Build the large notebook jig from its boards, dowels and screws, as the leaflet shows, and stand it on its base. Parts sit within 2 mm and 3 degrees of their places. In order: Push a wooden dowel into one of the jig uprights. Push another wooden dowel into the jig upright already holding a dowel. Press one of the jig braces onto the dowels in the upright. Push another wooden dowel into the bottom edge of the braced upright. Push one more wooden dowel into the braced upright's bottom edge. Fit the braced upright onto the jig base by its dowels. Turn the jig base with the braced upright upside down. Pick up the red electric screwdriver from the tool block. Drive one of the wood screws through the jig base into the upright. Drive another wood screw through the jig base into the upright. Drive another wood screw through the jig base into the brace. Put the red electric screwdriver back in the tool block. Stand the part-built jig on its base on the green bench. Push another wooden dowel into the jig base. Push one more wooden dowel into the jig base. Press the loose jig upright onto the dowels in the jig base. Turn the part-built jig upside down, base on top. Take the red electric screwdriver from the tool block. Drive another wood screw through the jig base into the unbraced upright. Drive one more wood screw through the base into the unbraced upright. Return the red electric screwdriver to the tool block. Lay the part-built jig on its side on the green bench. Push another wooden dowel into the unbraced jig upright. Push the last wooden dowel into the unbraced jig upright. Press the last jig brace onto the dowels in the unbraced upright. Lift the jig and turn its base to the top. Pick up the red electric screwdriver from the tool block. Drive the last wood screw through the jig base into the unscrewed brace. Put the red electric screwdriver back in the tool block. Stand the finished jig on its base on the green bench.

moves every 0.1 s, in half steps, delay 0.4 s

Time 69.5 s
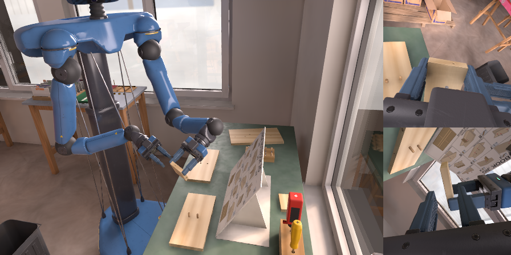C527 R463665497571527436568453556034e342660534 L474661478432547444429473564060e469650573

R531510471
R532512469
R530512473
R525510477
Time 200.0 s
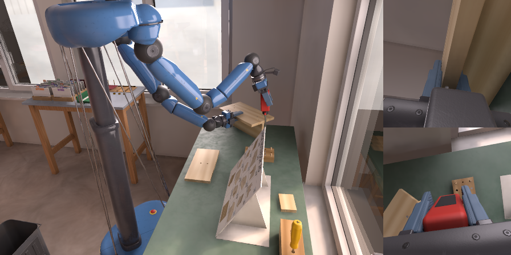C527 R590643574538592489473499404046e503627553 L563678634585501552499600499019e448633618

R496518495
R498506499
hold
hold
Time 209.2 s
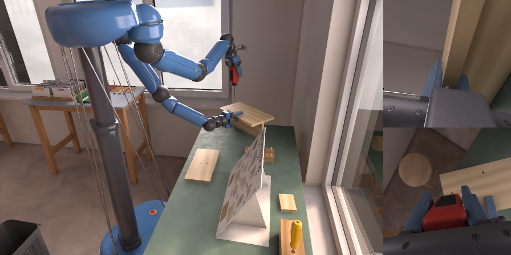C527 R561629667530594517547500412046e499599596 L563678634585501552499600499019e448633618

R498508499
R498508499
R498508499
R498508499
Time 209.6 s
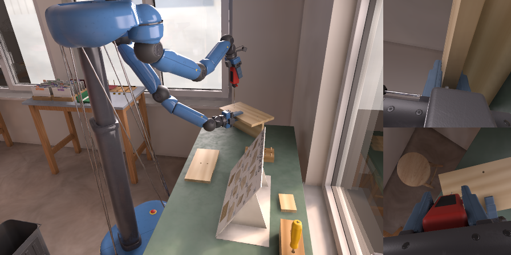C527 R561631667530594515547499412046e499599596 L563678634585501552499600499019e448633618

R498508499
R498508499
R498508499
R498508499
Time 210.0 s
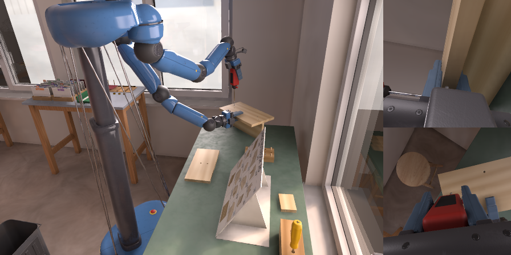C527 R561633667530594516547500412046e499600596 L563678634585501552499600499019e448633618

R498506499
R500506500
hold
R498496499
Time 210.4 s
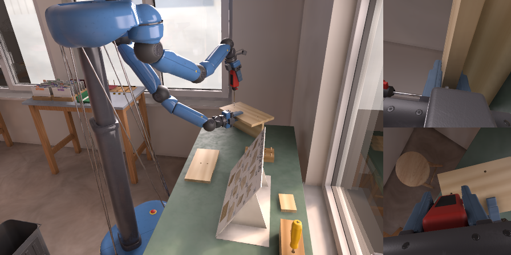C527 R561636667530594516547500412046e498601595 L563678634585501552499600499019e448633618

hold
hold
R498498499
hold
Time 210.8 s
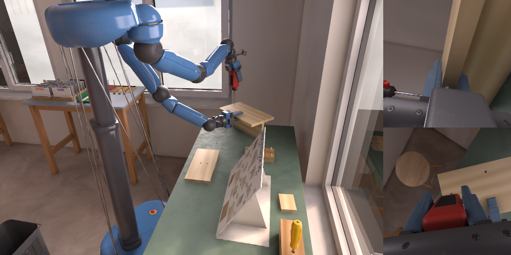C527 R561636667530594516547500412046e498601595 L563678634585501552499600499019e448633618

hold
hold
R500500500500500500500
R500506500
R498512499
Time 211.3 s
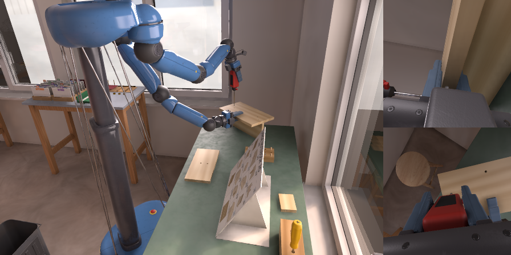C527 R561636667530594516547500412046e498601595 L563678634585501552499600499019e448633618

R498518499
R498522499
R501526498
R501530498
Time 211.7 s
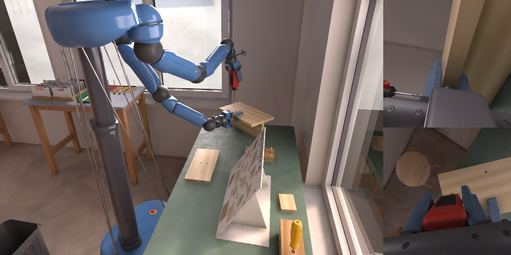C527 R561636667530594516547500412046e498601595 L563678634585501552499600499019e448633618

hold
R499532497
hold
R500532500
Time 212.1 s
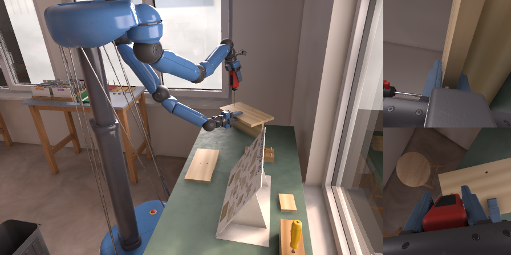C527 R561636667530594516548500412046e498601595 L563678634586501552499600499019e448633618

R500532500
R501534498
hold
hold
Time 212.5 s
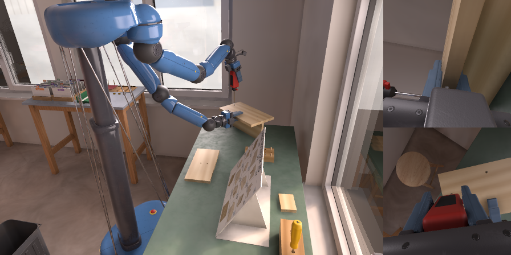C527 R561636667530594516548500412046e498601595 L563678634586501552499600499019e448633618

hold
R501532498
R501534498
hold
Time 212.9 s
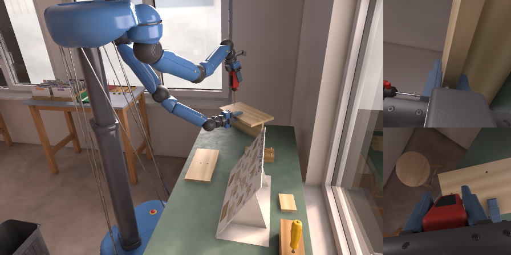C527 R561636667530594516548500412046e498601595 L563678634586501552499600499019e448633618

hold
hold
R500534500
hold
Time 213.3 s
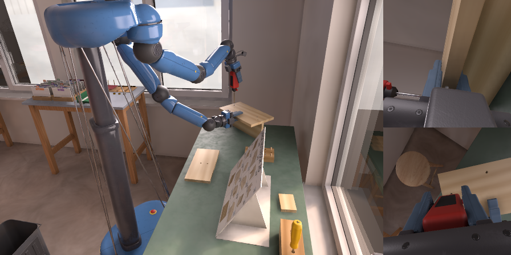C527 R561637667530594516548500412046e498601595 L563678634586501552499600499019e448633618

hold
R501534498
hold
hold
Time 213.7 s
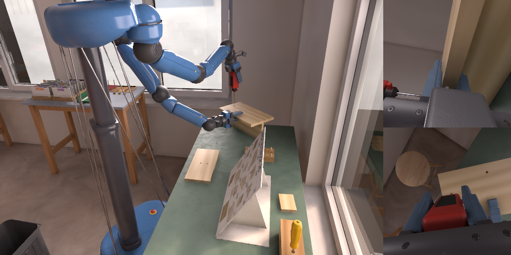C527 R561637667530594516548500412046e498601595 L563678634586501552499600499019e448633618

hold
R501534498
hold
hold
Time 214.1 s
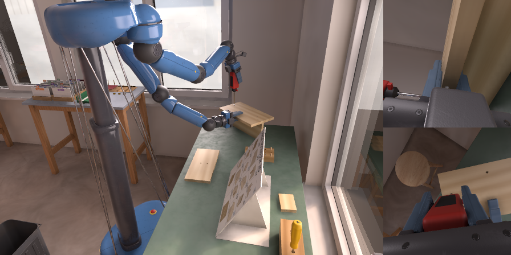C527 R561638667530594516548500412046e498601595 L563678634586501552499600499019e448634618

hold
R501532498
R501532498
R501534498
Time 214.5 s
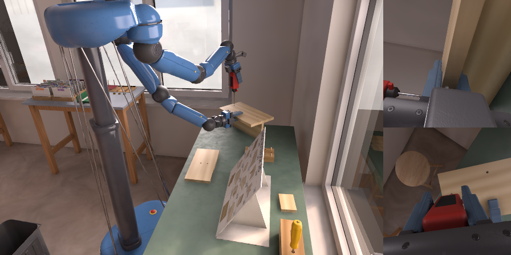C527 R561638667530594516548500412046e498601595 L563678634586501552499600499019e448634618

hold
hold
hold
R501534498
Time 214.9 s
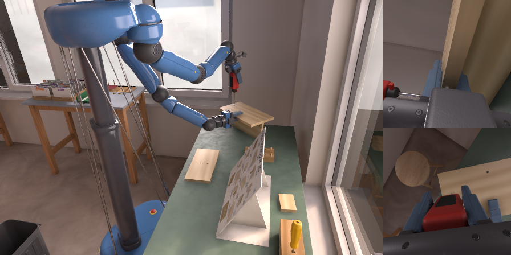C527 R561638667530594516548500412046e498601595 L563678634586501551499600499019e448634618

hold
hold
R501534498
hold
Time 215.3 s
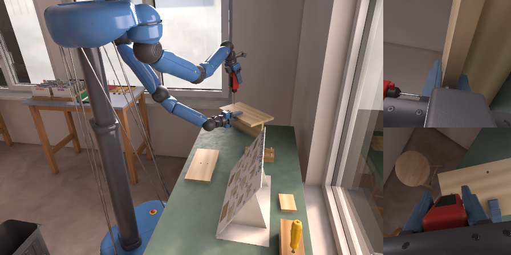C527 R561639667530594516548500412046e498601595 L563678634586501551499600499019e448634618

hold
R501534498
hold
hold
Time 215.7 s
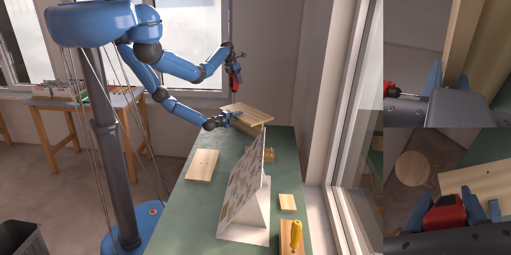C527 R561639667530594516548500413046e498601595 L563678634586501551499600499019e448634618

R501534498
hold
hold
hold
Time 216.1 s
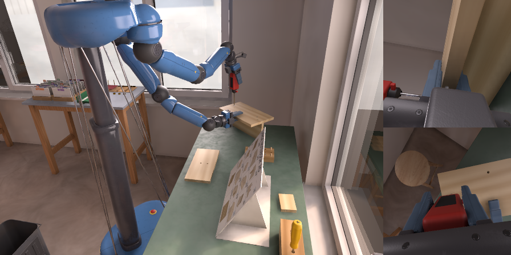C527 R561639667530594516549500413046e498601595 L563678634586501551499600499019e448634618

hold
hold
hold
R501532498
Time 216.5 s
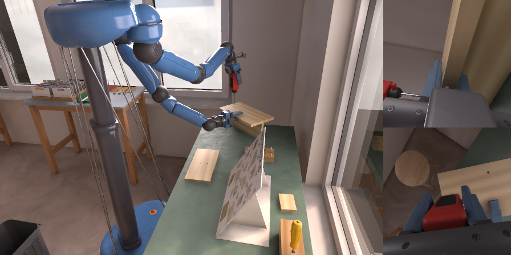C527 R561640667530594516549500413046e498602595 L563678634586501551499600499019e448634618

R501534498
hold
R501534498
hold
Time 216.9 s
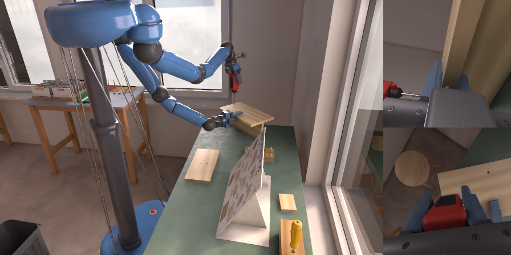C527 R561640667530594516549500413046e498602595 L563678634586501551499600499019e447634618

hold
R501536498
hold
hold
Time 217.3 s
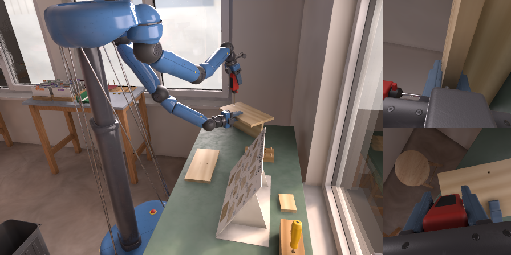C527 R561640668530594516549499413046e498602595 L563678634586501551499600499019e447634618

hold
hold
R502534496
hold
R502536496
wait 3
R501520498
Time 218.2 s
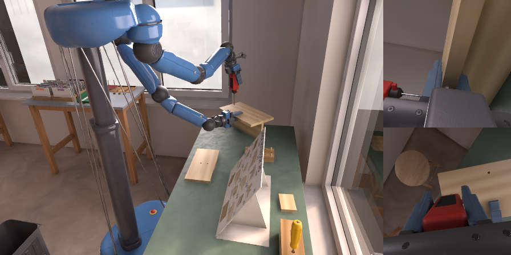C527 R561640667530594517549500413046e498602595 L563678634586501551499600499019e447634618

R502506496
R502494496
R502484496
R502470487498502499500
R505458473496506498500
R511462447496512500500
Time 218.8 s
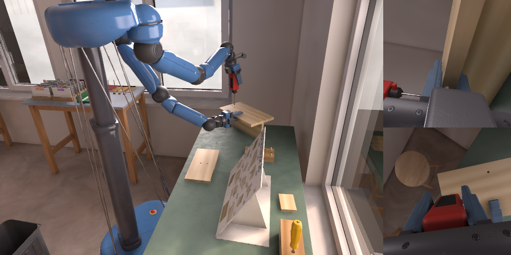C527 R561640667530594516547500412046e498603594 L563678634585501552499600499019e448634618

R520470425496518500500
R528476406496524498500
R531480395499528497500
R534486389503528499500
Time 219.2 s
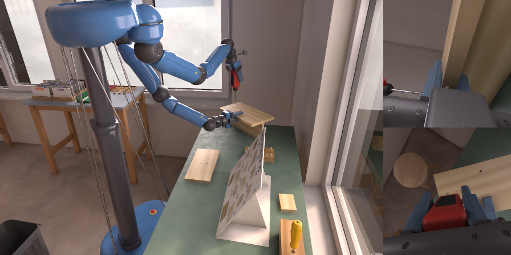C527 R563633661531594513543498410046e499603593 L563678634585501553499600499019e448633618

R534490389507528499500
R533496391509528500500
R534502389509526500500
R531508390505522498500
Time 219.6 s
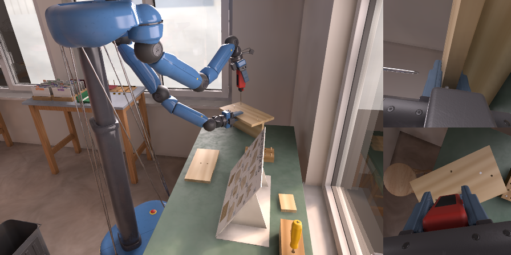C527 R570629639534594506525498403046e501611584 L563678634585501552499600499019e448633618

R527514390501518498500
R525518389498518499500
R523520388496518500500
R522524390494518499500
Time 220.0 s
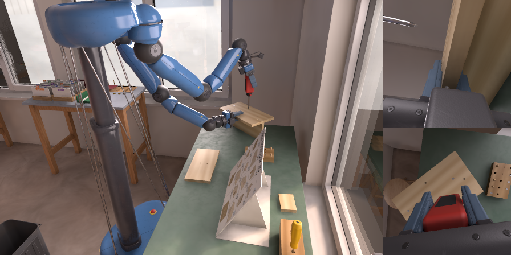C527 R578629614536593506505504400046e504619571 L563678634585501552499600499019e448633618

R520528391492518498500
R517534392493518501500
R514538397495520502500
R512548405499524502500
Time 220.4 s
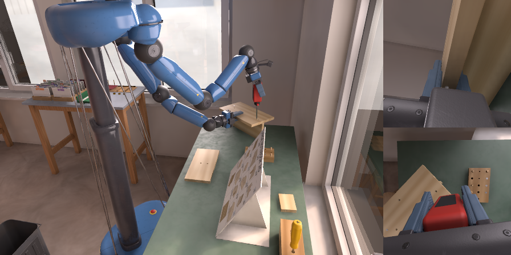C527 R584634590537593499492502400046e503625559 L563678634585501552499600499019e448633618

R509556417501524503500
R504556439503520504500
R499550462504516505500
R498536481504510502500
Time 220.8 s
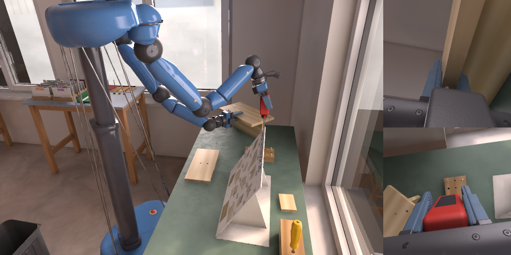C527 R587644567535593490476498403046e501629549 L563678634585501552499600499019e448633618

R498520495
R498506499
hold
hold
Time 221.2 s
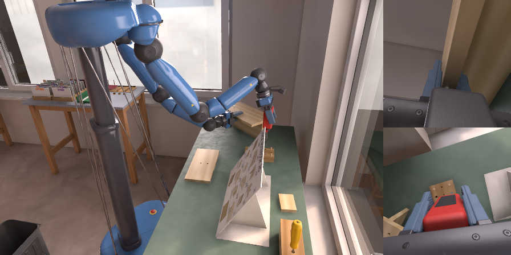C527 R588655557532594488464500407046e499632544 L563678634585501552499600499019e448633618

R497502501
R497508501
R498516504500498500500
R498522504
R496522503500498500500
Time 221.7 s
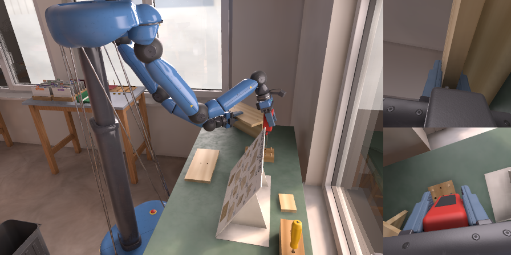C527 R588657557532594488464500407046e498632544 L563678634585501552499600499019e448633618

R497516501
R499510502
R498506499
hold
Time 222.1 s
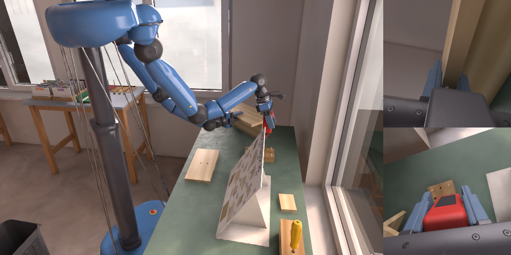C527 R588661557532594488465500406046e496633544 L563678634585501552499600499019e448633618

hold
R499496502
hold
R497498501
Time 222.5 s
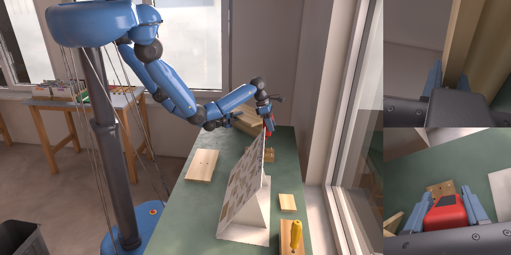C527 R588664557532594488466500406046e496634544 L563678634585501552499600499019e448633618

R497504501
R498508499
R498510499
R498514499
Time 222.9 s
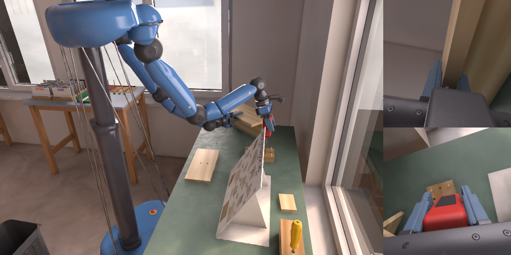C527 R588664557532594488466500406046e496634544 L563678634585501552499600499019e448633618

hold
R498512499
hold
R498510499
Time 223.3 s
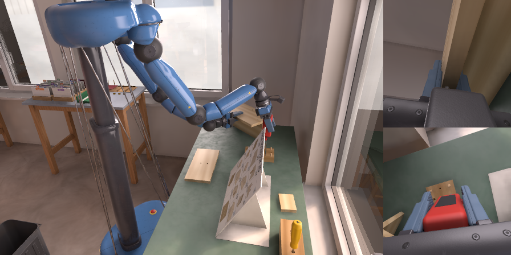C527 R588664557533594489466501406046e496634544 L563678634585501552499600499019e448633618

hold
R498512499
hold
R498510499
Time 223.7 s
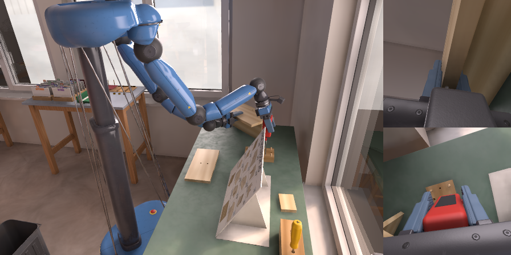C527 R588665557532594489466501406046e495634544 L563678634585501552499600499019e448633618

hold
hold
hold
hold
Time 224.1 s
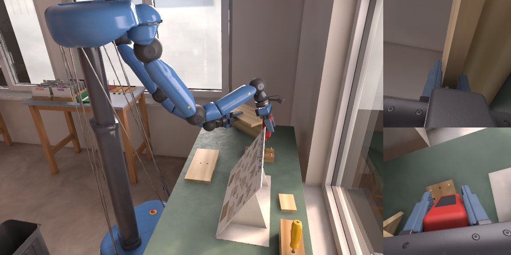C527 R588665557532594489466501406046e495634544 L563678634585501552499600499019e448633618

hold
R501506498499500502500
R501500498
R501486498
